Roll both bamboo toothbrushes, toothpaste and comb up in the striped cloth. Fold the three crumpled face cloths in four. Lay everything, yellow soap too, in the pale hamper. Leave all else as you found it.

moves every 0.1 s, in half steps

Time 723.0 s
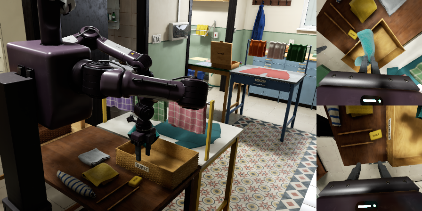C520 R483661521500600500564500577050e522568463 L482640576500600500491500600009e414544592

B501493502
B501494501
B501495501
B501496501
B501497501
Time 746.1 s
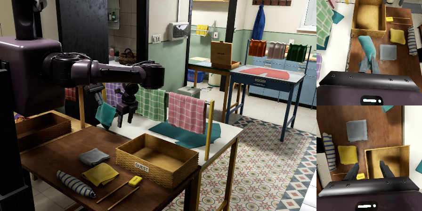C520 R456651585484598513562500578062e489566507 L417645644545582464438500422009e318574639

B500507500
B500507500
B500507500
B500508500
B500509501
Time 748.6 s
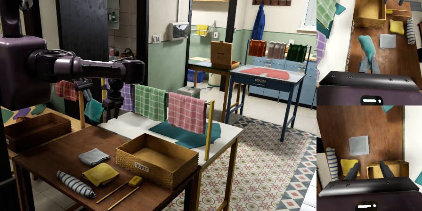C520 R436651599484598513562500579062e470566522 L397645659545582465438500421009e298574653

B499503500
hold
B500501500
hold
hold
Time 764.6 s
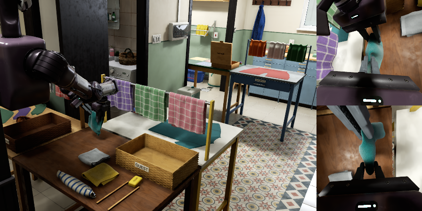C520 R411677654488599510562500579027e418603568 L397668666569572494445547431009e284584648

R498492492500500500494
R498494492
R497494494500500500494
hold
R499494495
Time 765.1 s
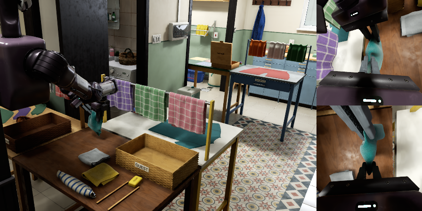C520 R410676653488599510562500579016e418604568 L397668666569572494445547431009e284584648

R500496493500500500496
R500496493
hold
hold
R500498496500500500496
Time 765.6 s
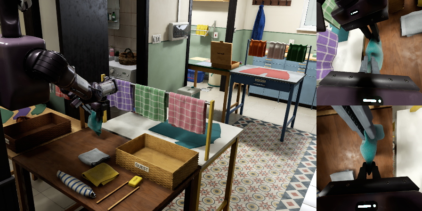C520 R410675653488599510562500579014e418604568 L397668666569572494445547431009e284584648

R500498496500500500504
R499496495
R499496495502500501504
hold
hold
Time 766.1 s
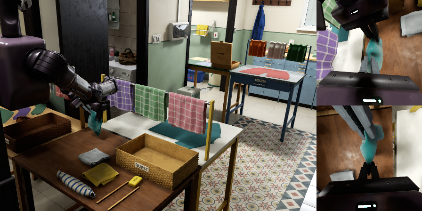C520 R410675653488599510562500579009e418604567 L397668666569572494445547431009e284584648

hold
R499498497500500500504
hold
hold
hold
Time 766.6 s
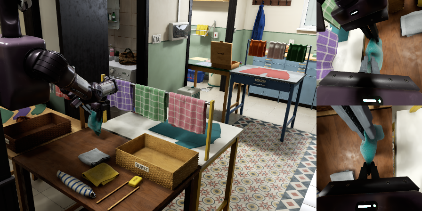C520 R410675653488599510562500579009e418604568 L397668666569572494445547431009e284584648

hold
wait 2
Re504484509
Re510472515
R500496496e512464519
Re511464520
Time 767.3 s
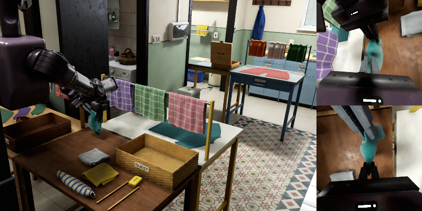C520 R410675653488599510562499579009e420600569 L397668666569572494445547431009e284584648

Re510464519
Re505466519
Re502468517
Re499470518
Re499468518
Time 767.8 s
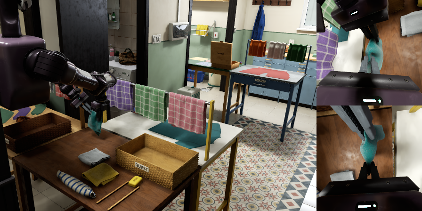C520 R410675653488599510562500579009e423593572 L397668666569572494445547431009e284584648

Re497470517
Re495472516
Re496474514
Re496474514
Re495474513
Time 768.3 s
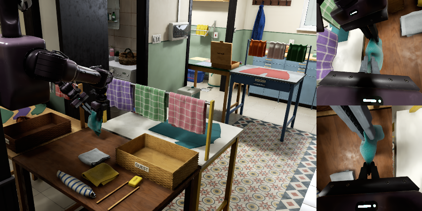C520 R411675653488599510562500578009e425586575 L397668666569572494445547431009e284584648

Re495474513
R497498494e495476513
Re495474513
Re493476512
R495494488500500500500e500480507 L495496493499500502500
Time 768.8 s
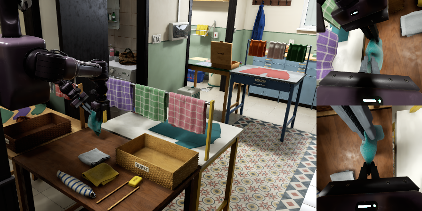C520 R410675653488599510562500578009e426579576 L397668666569572494445547431009e284584648

R486488476500502496500e519482495 L482494480491502508500
R479482465500504493500 L473492471481506512500
R476480461501504491500 L472490465479506513500
R475480463502504492500 L469492466480506514500
R475480463502506492500 L469492466480506514500
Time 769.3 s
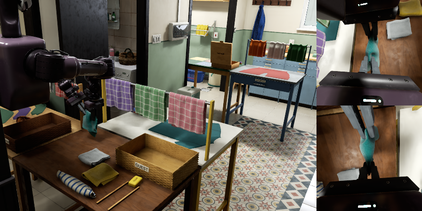C520 R404671644495599511565494576009e434575573 L389666659560577478438528427009e283582648

R474480464501506491500 L471492467479504516500
R473480466501504491500 L469494466479506516500
R480484470501504494500e501486503 L475494472481506512500
R490492481e497488505 L486496485
hold
